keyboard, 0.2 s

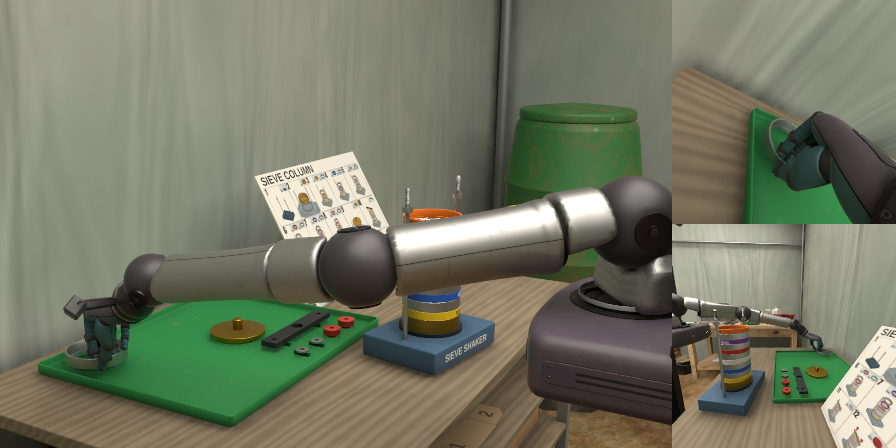R -385 515 1248, -17 96 20, -62 -26 74, 0, tips 16 37 124, 21 53 126, 4 51 123, -13 52 122, -28 49 109. Base. Camera 551, 0 23 97, 100 0 0

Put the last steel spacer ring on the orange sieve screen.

> r16 x1
